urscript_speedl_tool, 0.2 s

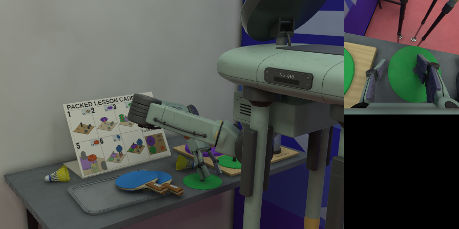R 152 616 1450, 36 78 -51, -71 -12 -69, 72. Base. Camera 643, 0 26 97, 100 0 0

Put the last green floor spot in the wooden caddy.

speedl(in_tool([-0.017, -0.004, 0.023, 0.00, 0.00, 0.00]), a=5)
rq_move(102)
set_base([0.000, 0.000, 0.00])
